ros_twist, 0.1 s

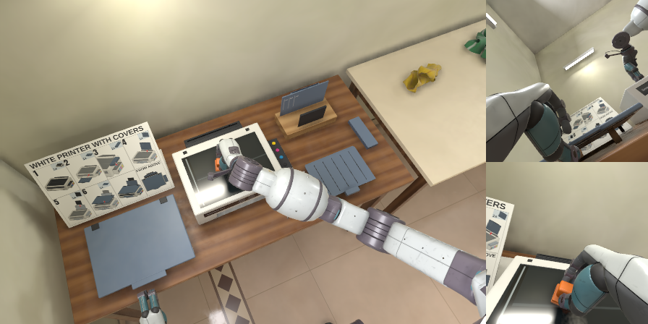R 793 120 152, 23 19 -95, 92 -37 15, 22, tips 22 35 153, 30 78 154, 6 78 154. L 507 518 73, 96 -5 -27, -27 1 -96, 16, tips 21 -9 153, 29 -44 130, 7 -47 128. Base. Camera 240 283 1251, 42 -19 -89, -44 -90 -1

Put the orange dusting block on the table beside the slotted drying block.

right_twist: {linear: {x: -0.149, y: 0.002, z: 0.001}, angular: {x: 0.00, y: 0.00, z: 0.00}}
right_gripper: {position: 0.008}
right_thumb: {thumb_x: 0.000, thumb_y: 0.000, thumb_z: 0.000}
right_index: {index_x: 0.000, index_y: 0.000, index_z: 0.000}
right_middle: {middle_x: 0.000, middle_y: 0.000, middle_z: 0.000}
left_twist: {linear: {x: 0.000, y: 0.000, z: 0.000}, angular: {x: 0.00, y: 0.00, z: 0.00}}
left_gripper: {position: 0.016}
left_thumb: {thumb_x: 0.000, thumb_y: 0.000, thumb_z: 0.000}
left_index: {index_x: 0.000, index_y: 0.000, index_z: 0.000}
left_middle: {middle_x: 0.000, middle_y: 0.000, middle_z: 0.000}
cmd_vel: {linear: {x: 0.000, y: 0.000}, angular: {z: 0.00}}
